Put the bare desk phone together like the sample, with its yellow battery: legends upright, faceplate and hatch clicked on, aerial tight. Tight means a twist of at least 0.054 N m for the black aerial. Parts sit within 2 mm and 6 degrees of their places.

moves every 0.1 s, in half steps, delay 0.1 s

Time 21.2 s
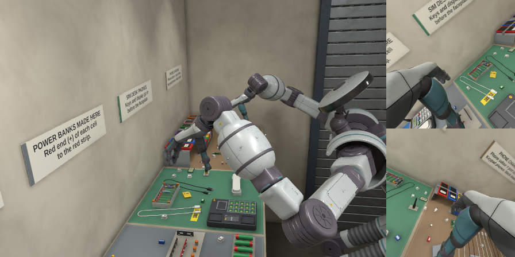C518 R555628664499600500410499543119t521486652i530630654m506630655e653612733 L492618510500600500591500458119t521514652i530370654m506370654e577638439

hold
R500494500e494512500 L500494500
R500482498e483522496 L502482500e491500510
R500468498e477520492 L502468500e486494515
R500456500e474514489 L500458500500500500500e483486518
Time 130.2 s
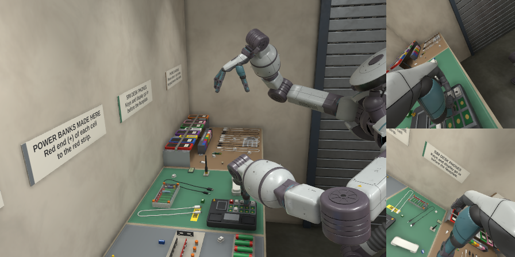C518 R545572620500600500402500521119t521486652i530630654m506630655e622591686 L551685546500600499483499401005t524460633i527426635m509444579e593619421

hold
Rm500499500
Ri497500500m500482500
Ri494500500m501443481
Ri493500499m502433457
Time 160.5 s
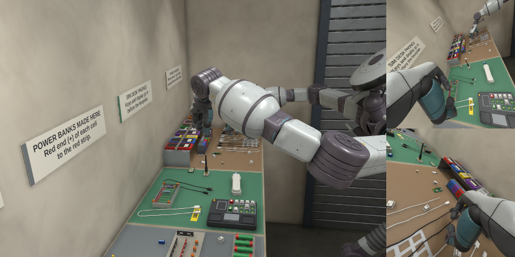C518 R564678752500600498406500467006t524539633i526577635m509555593e687608720 L506598525500600500532500405010t524463633i526420636m509445593e588584430

R504528594e445510488
R503522571504502499500
R501518548
R501508523
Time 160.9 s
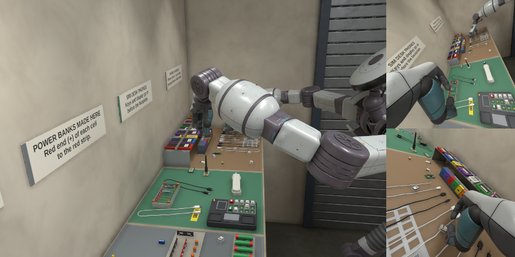C518 R565682768500600499405500468006t524539633i526577635m509555593e679610718 L505598525500600500532500405010t524463633i526420636m509445593e588584430

R500502506
R500500500
hold
R499502496t500498500i500502500
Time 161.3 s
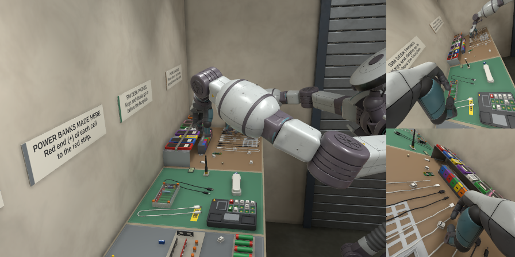C518 R565683770500600500405500468006t524539633i526577635m509555593e676610718 L506598525500600500532500405010t524463633i526420636m509445593e588584430

R506514485
R511526474500498502500
R511530480
R504526493
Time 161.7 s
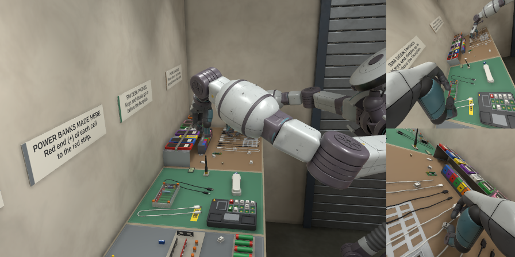C518 R566687766500600500406500467009t524538633i526579635m509555593e680611718 L505598525500600500532500405010t524463633i526420636m509445593e588584430

R499520498
R498514500
R500506500
R500502500
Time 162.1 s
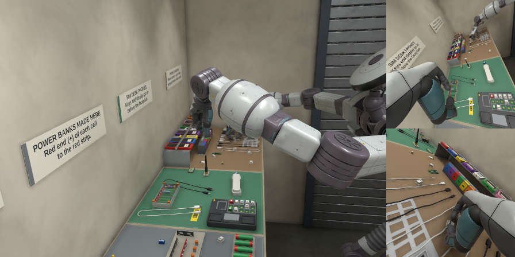C518 R566691766500600500406500467009t524538633i526579635m509555593e680613718 L505598525500600500532500405010t524463633i526420636m509445593e588584430

hold
hold
Rt500502500i500499500
Rt500506500i500495500
hold
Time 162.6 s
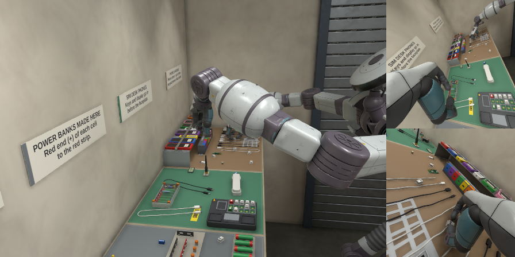C518 R566691766500600500406500467009t524538633i526579635m509555593e680613718 L505598525500600500532500405010t524463633i526420636m509445593e588584430

Rt500504500i501495500
Rt500502500i501495500
Ri501495500
Rt500502500i500495500
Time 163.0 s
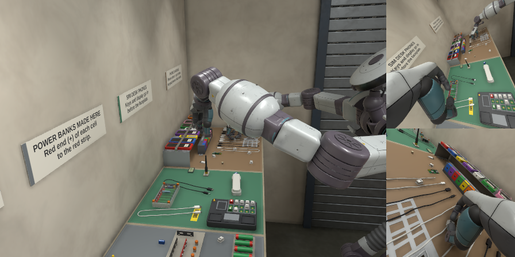C518 R566691766500600500406500467000t524543633i527573635m509555593e680613718 L506598525500600500532500405010t524463633i526420636m509445593e588584430

Rt500500499i500499499
Rt500502498i500498498m500500497
Rt501503498i501497498m500499496
Rt501505498i501496498
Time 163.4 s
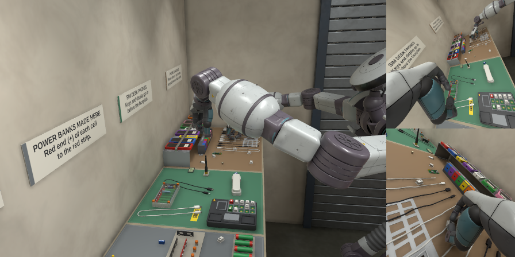C518 R566691766500600500406500467000t524542633i527572635m509555592e680613718 L505598525500600500532500405010t524463633i526420636m509445593e588584430

Rm500500496
Rm500500496
Rm500500496
Rm500500496
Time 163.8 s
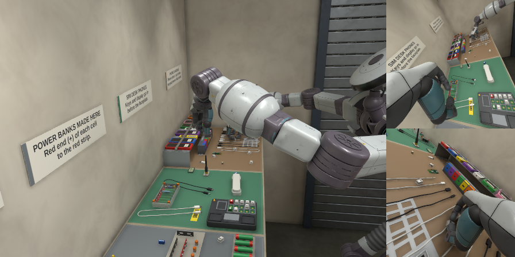C518 R566691766500600500406500467000t524543633i527571635m509554587e680613718 L505598525500600500532500405010t524463633i526420636m509445593e588584430

R500498500
R500488500m500500496
R501476496
R497464479m500500497e517478504
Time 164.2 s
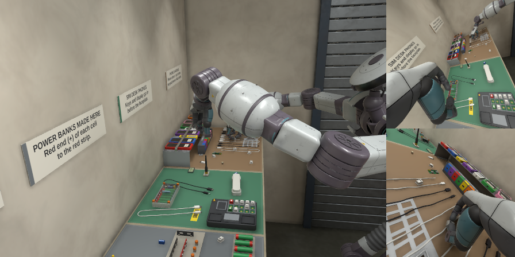C518 R566689766500600500406500467000t524543633i527571635m509554582e681612719 L505598525500600500532500405010t524463633i526420636m509445593e588584430

R493458453
R490458417m500501498
R487462386
R486468373e537482507
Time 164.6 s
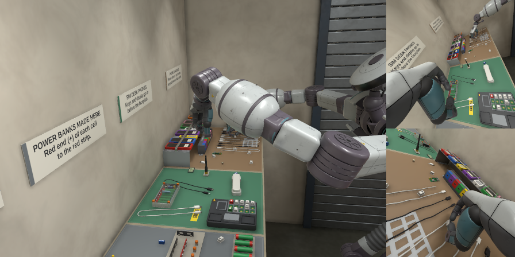C518 R565682755500600500406500467000t524543633i527571635m509554580e687608720 L505598525500600500532500405010t524463633i526420636m509445593e588584430

R485474369e526482504
R483480368
R485486369498500500500
R485492369
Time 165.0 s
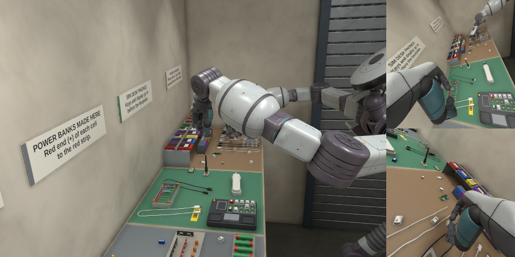C518 R561675727500600501406500467000t524543633i527571635m509555579e694605721 L506598525500600500532500405010t524463633i526420636m509445593e588584430

R483492368e488490499
R483494368e482490498
R485496369e470490497
R486500367498506500500
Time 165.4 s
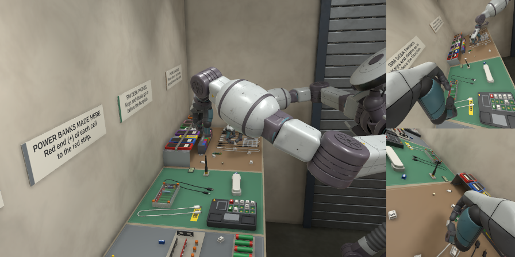C518 R557674695500600501405500467000t524543633i527571635m509555579e690603720 L505598525500600500532500405010t524463633i526420636m509445593e588584430

R484498366498512500500
R483498368500516500500
R485500369500516500500e441486488
R486500367498516501500e429486480
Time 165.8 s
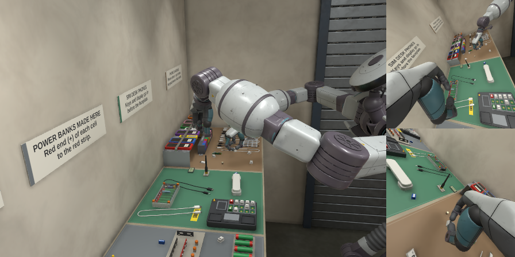C518 R553674669501600501403501475000t524543633i527571635m509555579e682602719 L505597525500600500532500405010t524463633i526420636m509445593e588584430

R486500367498518501500e423490477
R486502367500518500500e411496470
R486502367500516500500e400496461
R484500366500516500500e396498454
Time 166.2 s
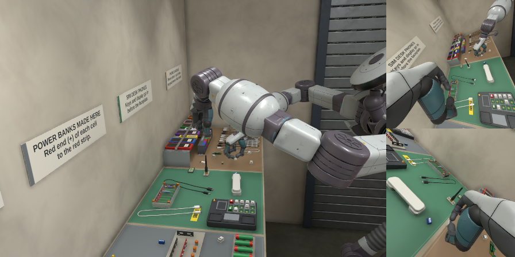C518 R550674640500600500401500488000t524543633i527571635m509555579e665599714 L506598525500600500532500405010t524463633i526420636m509445593e588584430

R483500368500516500500e392498444
R483498368500516500500e390496436
R488504367500518500500e385498422
R486500367500518502500e389498415
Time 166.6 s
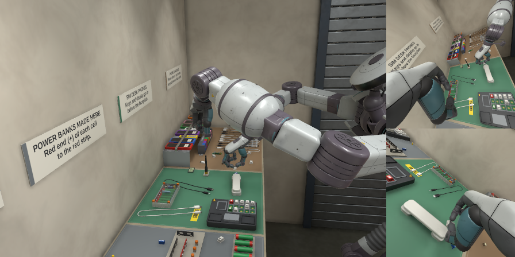C518 R546674608501600500400501502000t524543633i527571635m509555579e635599698 L506598525500600500532500405010t524463633i526420636m509445593e588584430

R484500366500516500500e392502405
R483500368500516500500e396502396
R485504369500516500500e401504385
R485502369502516500500e410504383
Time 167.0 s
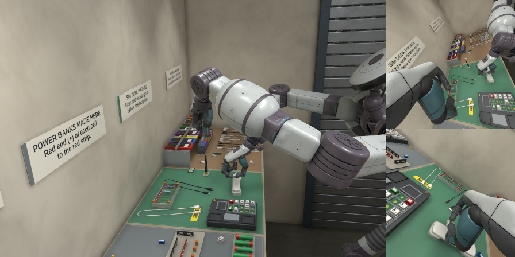C518 R542674582501600500401501513000t524543633i527571635m509555579e617599682 L505598525500600500532500405010t524463633i526420636m509445593e588584430

R485504369502516500500e417508376
R488512382500514502500e432514382
R490518401500512502500e449516399
R493520428500510500500e465516423
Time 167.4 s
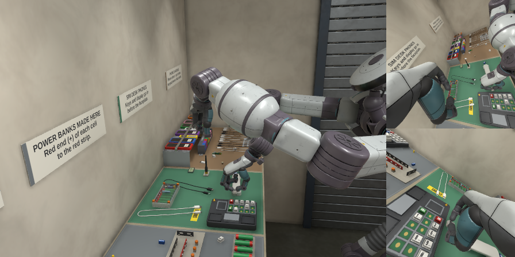C518 R539675554501600500403501525000t524543633i527571635m509555579e599601656 L505598525500600500532500405010t524463633i526420636m509445593e588584430

R496514452500506502500
R496506476500504502500
R500504494
hold
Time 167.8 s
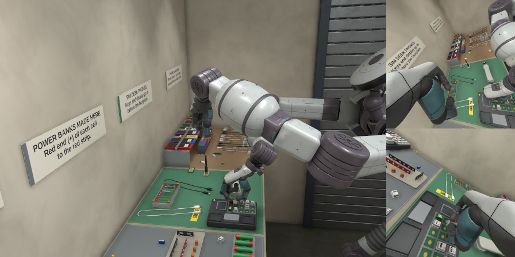C518 R537679542500600500405500531000t524543633i527571635m509555579e593604644 L505598525500600500532500405010t524463633i526420636m509445593e588584430

hold
R505510495
R511518490
R508520492
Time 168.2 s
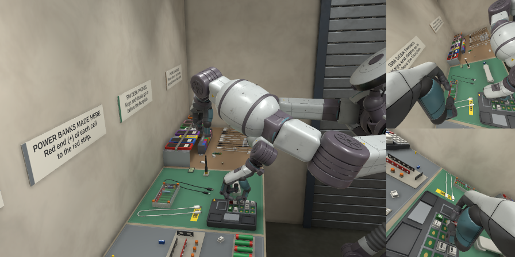C518 R538680542500600500405500531000t524543633i527571635m509555579e593605643 L506598525500600500532500405010t524463633i526420636m509445593e588584430

R502516499
R500512500
R500508500
R500504500
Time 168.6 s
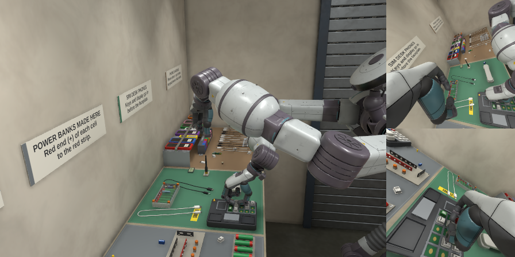C518 R539683541500600500405500531000t524543633i527571635m509555579e593607643 L505598525500600500532500405010t524463633i526420636m509445593e588584430

hold
hold
Rt501502499i500498499
Rt500499500i500499500
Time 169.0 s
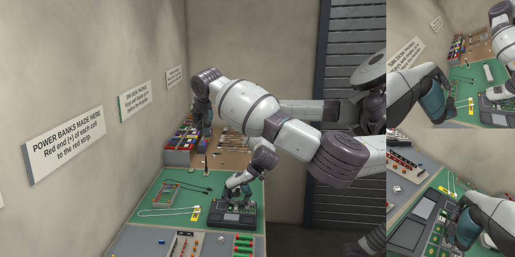C518 R539683541500600500405500531000t524543633i527571635m509555579e593607643 L505598525500600500532500405010t524463633i526420636m509445593e588584430

Ri500501500
hold
Rt500498500i500502500
Rt500496500i499505500m500499505
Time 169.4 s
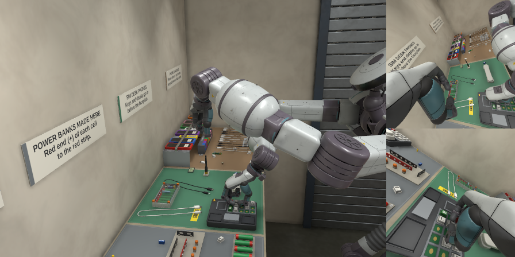C518 R539683541500600500405500531001t524542633i527572635m509555579e593607643 L505598525500600500532500405010t524463633i526420636m509445593e588584430

Rt500497500m500500507
Rt500499500m500500507
Rm500500508
Rm500500507
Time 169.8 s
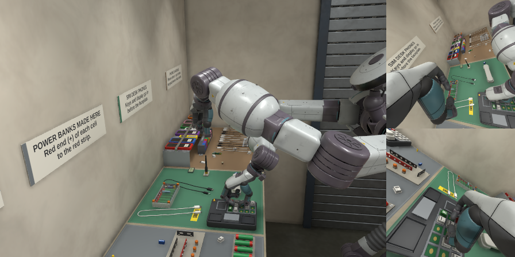C518 R539683541500600500405500531006t524539633i526577635m509555586e593607643 L505598525500600500532500405010t524463633i526420636m509445593e588584430

R500494500m500500506
R500484500e500486500
R503472511e503476511
R509462529e511472530
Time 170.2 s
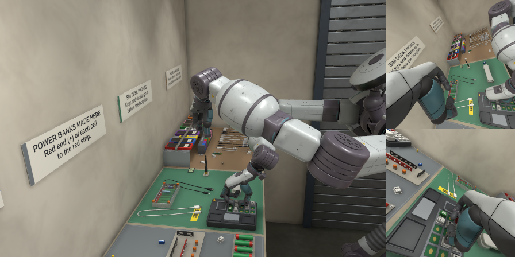C518 R539682541500600500405500531006t524539633i526577635m509554592e593606643 L505598525500600500532500405010t524463633i526420636m509445593e588584430

R520464561e526476562
R530470596e543478593
R539480619e557482611
R540482623e567484613
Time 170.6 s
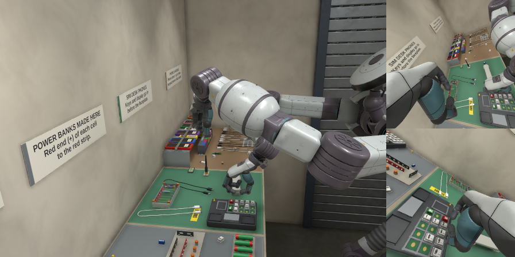C518 R543675554500600500405500531006t524539633i526577635m509554593e599600655 L505598525500600500532500405010t524463633i526420636m509445593e588584430

R540486621500502498500e572488607
R540490621500506498500e579492604
R542496622500520498500e576496591
R542498622500544498500e563500569
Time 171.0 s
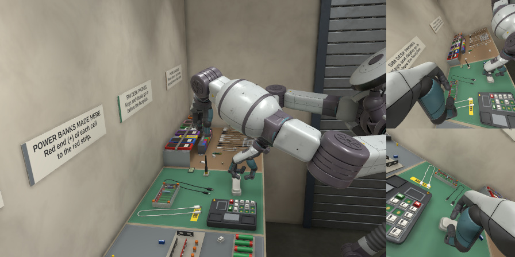C518 R553671584500600499406500534006t524539633i526577635m509554593e619598684 L506598525500600500532500405010t524463633i526420636m509445593e588584430

R540498621502560499500e551502552
R538500621502566499500e547504543
R538502621502568499500e546504540
R540502621502568499500e548508539
